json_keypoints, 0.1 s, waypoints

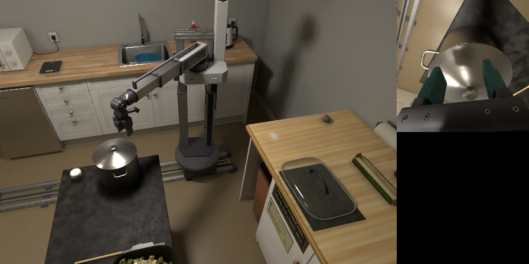R 654 -437 1112, 0 0 -100, 57 82 0, 60. Base. Camera 1798 -80 2107, -75 4 -67, 5 100 0
{"arm": {"points": [654.3, -437.3, 1231.7, 631.3, -470.2, 1111.7, 677.0, -404.4, 1111.6]}, "base": [0.0, 0.0, 0.000]}

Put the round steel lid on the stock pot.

{"done": true}
